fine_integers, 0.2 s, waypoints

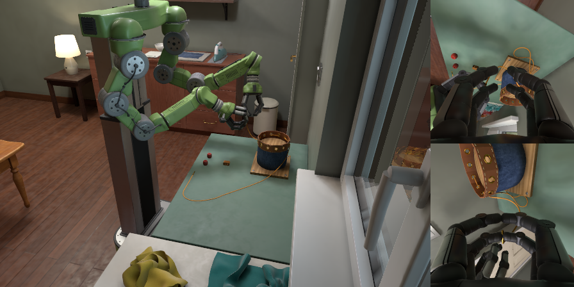R 473 104 965, 79 27 -55, -58 4 -81, 0, tips 18 -8 130, 18 6 130, -18 8 130, -18 -7 131. L 480 186 986, 14 -39 -91, 90 44 -5, 14, tips 19 15 147, 18 -15 147, -18 -15 147, -18 15 146. Base. Camera 818 -1249 1638, -30 82 -49, 94 35 0
47292,10444,96542,-16451,14871,-5783,0,1843,-787,12980,1842,563,12984,-1842,812,13027,-1842,-717,13057,48005,18625,98613,14628,23694,-3791,1407,1855,1533,14699,1842,-1473,14653,-1842,-1518,14685,-1842,1527,14648,0,0,0

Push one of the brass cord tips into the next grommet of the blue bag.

48398,11167,96122,-17096,12287,-8545,27,1843,-758,12896,1842,480,12884,-1842,611,12867,-1842,-477,12916,47090,18948,98017,15623,22721,-3731,1436,1860,1535,14702,1842,-1454,14628,-1842,-1488,14674,-1842,1602,14702,0,5,2
